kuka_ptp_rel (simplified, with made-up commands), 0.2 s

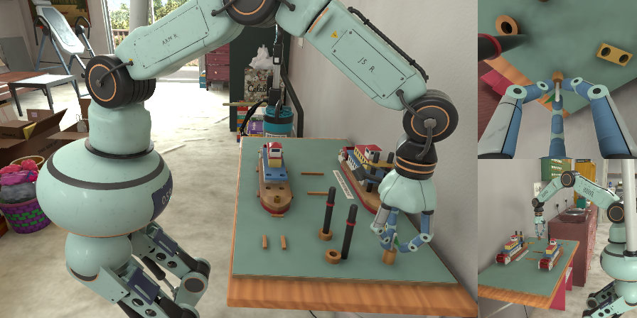R joints 19 48 70 4 54 -44, 569 -200 64, 0 0 -100, 92 39 0, 16, tips 0 -14 147, 14 8 147, -15 9 146. Torso joints 232. Base. Camera 316 -703 451, -9 90 -42, 99 11 1

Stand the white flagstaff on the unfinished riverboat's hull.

PTP_REL {A1 0.00, A2 0.40, A3 -0.12, A4 0.02, A5 -0.27, A6 -0.02}
GRIP(7.2)
SET_thumb({thumb_x 0.0, thumb_y 3.2, thumb_z 0.0})
SET_index({index_x -2.9, index_y -1.1, index_z 0.1})
SET_middle({middle_x 2.1, middle_y -1.1, middle_z 0.1})
